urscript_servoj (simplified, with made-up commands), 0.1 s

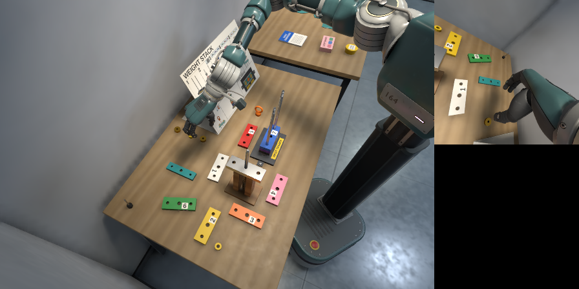R joints 68 80 -91 113 45 -42 41, 494 -334 180, 3 -12 -99, 98 18 1, 58, tips 15 0 124, 21 72 125, 4 73 125, -10 41 58, -21 38 54. Torso joints 759. Base. Camera 657 184 868, -22 -52 -82, -89 45 -4
servoj([1.1803, 1.4037, -1.5955, 1.9779, 0.7881, -0.7260, 0.7201])
rq_move(102)
set_thumb([0.015, 0.000, 0.124])
set_index([0.021, 0.072, 0.125])
set_middle([0.004, 0.073, 0.125])
set_ring([-0.010, 0.041, 0.058])
set_little([-0.021, 0.038, 0.054])
set_torso([0.759])
set_base([0.000, 0.000, 0.0000])

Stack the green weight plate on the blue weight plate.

servoj([1.2673, 1.2441, -1.7152, 1.7876, 1.0347, -0.5507, 0.3253])
set_middle([0.005, 0.073, 0.126])
set_little([-0.020, 0.038, 0.054])
set_base([0.000, 0.000, -0.0002])
